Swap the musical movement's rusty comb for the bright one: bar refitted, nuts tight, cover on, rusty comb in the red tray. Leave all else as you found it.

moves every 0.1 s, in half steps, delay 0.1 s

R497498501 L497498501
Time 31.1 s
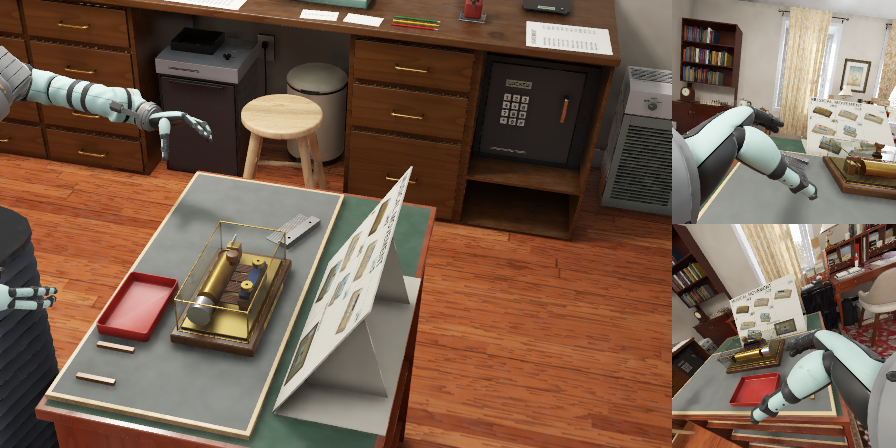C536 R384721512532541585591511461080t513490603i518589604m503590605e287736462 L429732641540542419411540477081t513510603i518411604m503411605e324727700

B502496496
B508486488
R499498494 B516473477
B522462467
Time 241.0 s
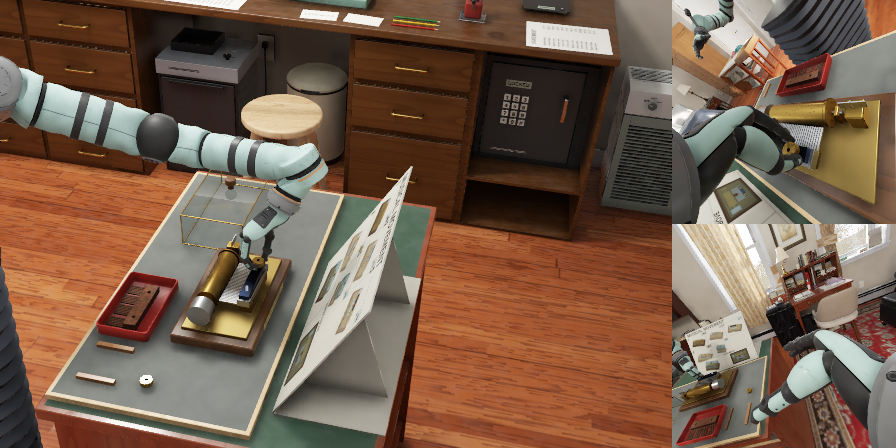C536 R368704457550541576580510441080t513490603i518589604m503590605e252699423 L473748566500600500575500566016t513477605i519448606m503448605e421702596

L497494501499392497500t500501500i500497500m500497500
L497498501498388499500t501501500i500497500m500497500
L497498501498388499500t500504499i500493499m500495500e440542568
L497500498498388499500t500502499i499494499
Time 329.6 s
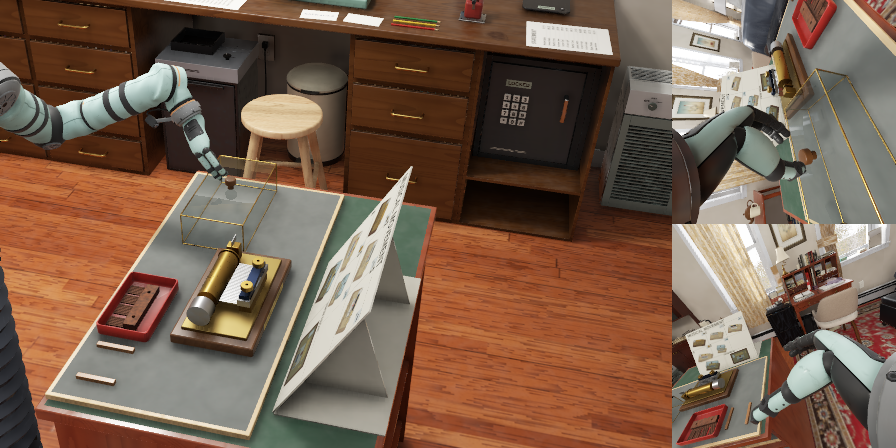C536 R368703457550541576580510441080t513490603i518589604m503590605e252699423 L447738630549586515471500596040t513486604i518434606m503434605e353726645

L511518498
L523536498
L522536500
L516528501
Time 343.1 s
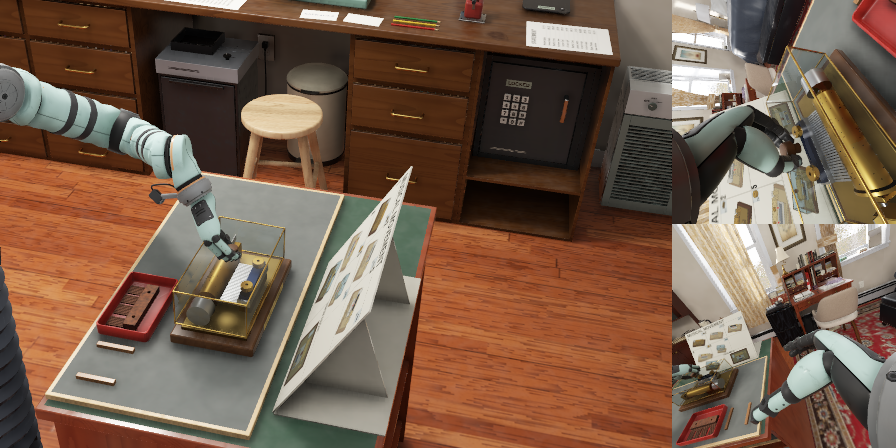C536 R368704457550541576580510441080t513490603i518589604m503590605e252699423 L461738558552583519477492597015t513477604i518450605m503449606e396718629

L495502497502500497500
L492506497506500494500e484512506
L493508496505500496500e484510506
L496506495
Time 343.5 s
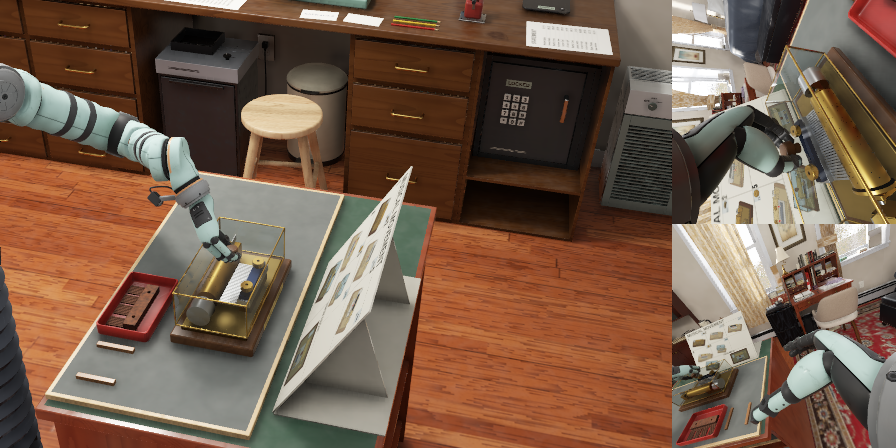C536 R368704457550541576580510441080t513490603i518589604m503590605e252699423 L461739558554581521477491597015t513477604i518450605m503449606e396719628

L498504496500498500500
L497504498500496500500
L495502497500502500500
L496500495500508500500
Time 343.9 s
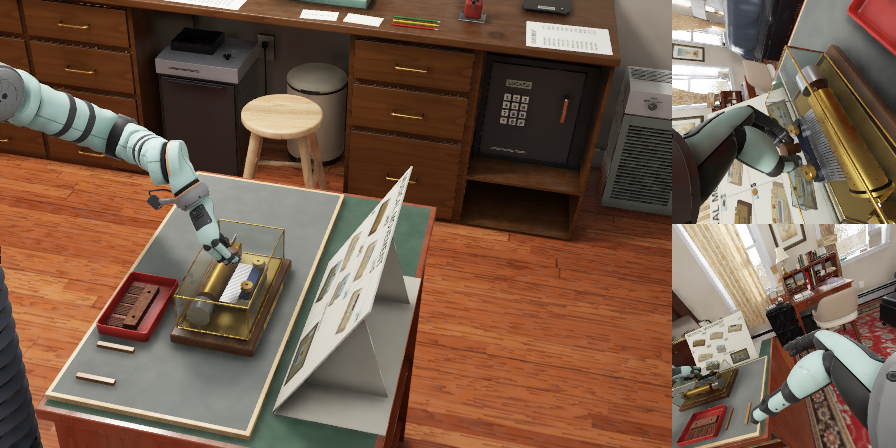C536 R368704457550541576580510441080t513490603i518589604m503590605e252699423 L461740559554581522475491596015t513477604i518450605m503449606e395720627

L498500496500504500500
L497504498502498501500t499489497i499507498m501505498
L496508495
L496508495500498500500
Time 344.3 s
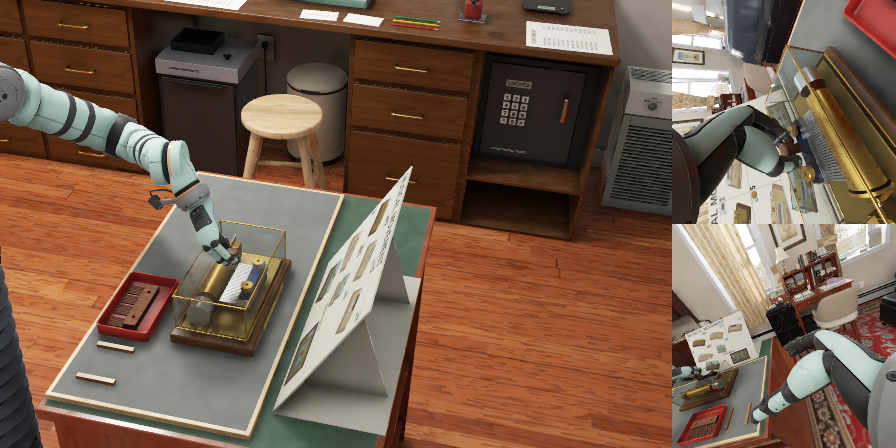C536 R368704457550541576580510441080t513490603i518589604m503590605e252699423 L461741559554581521477490597015t513477604i518450605m503449606e395720628

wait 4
L498502496t499494499i500504499m500502499
Lt501500500i500501500m500501500
Lt500501500i500499500m500499500
Lt500501500i500498500m500498500
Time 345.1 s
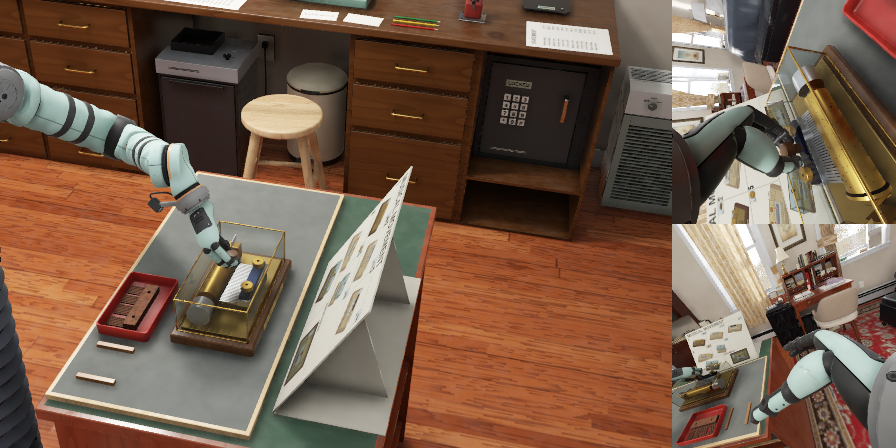C536 R368704457550541576580510441080t513490603i518589604m503590605e252699423 L461742558555581521476491597018t513479604i518449605m503448606e394721628

Lt500502500i500497500m500497500
Lt500503500i500497500m500497500
Lt500508500i500488500m500489499
Lt500509500i500484500m500488499
Lt499505500i500483499
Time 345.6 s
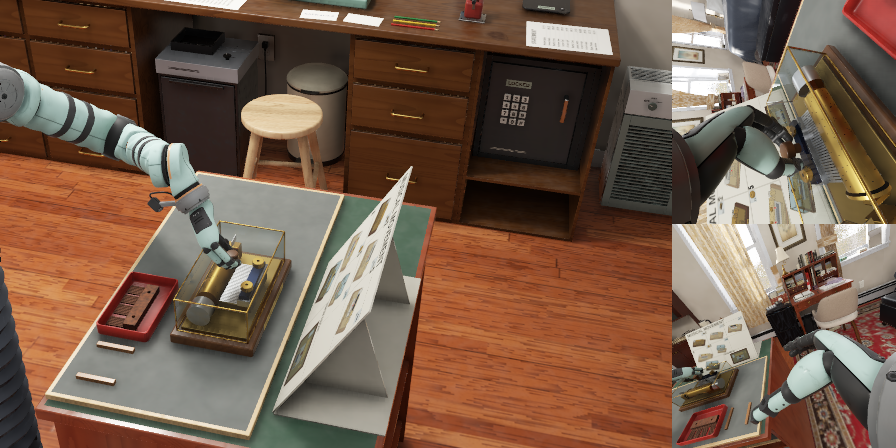C536 R368704457550541576580510441080t513490603i518589604m503590605e252699423 L461742559555581521476491597029t513484604i518443605m503441606e394721628

Li500487499
Li500491499m500499500
Li500496500
hold
